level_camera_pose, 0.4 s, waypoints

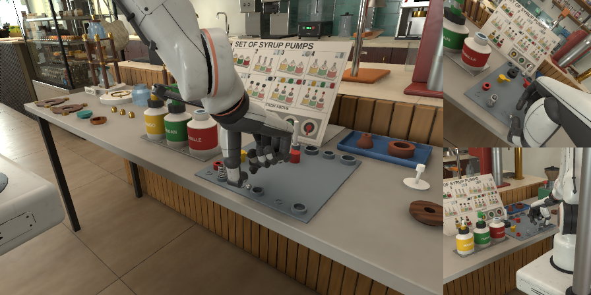R 45 307 517, 3 100 3, 62 -5 78, 7, tips 24 46 155, 25 87 157, 9 62 105, -14 57 94, -30 55 85. Base. Camera 338, -2 41 91, 100 4 0
R511577379503600503562495578007t500500500i500500500m500500500r500500500l500500500 B500500500

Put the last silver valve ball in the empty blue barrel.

R512585380504600504562494578007t500500499
